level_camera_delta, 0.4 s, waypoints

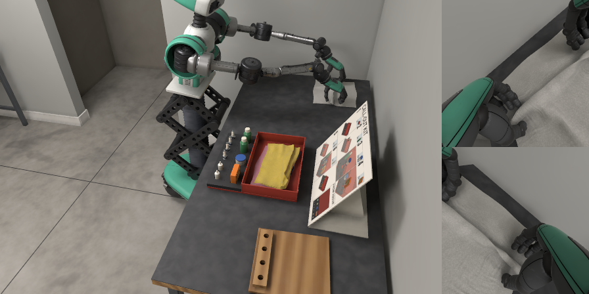R 523 958 1538, 5 100 8, 99 -4 -12, 45, tips 15 17 125, 21 76 125, 4 77 125, -13 76 122, -27 78 110. L 569 960 1717, -1 100 -9, -90 3 43, 27, tips 15 -26 123, 21 -65 124, 4 -69 124, -13 -67 121, -27 -69 109. Base. Camera 975, -3 63 78, 100 5 0

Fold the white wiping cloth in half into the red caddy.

R505502499501500499491t500507499i500496500m500497500r500496500l500496500 L504506499500500500474t501482495i500507499m500506500r500505500l500505500 B500500500
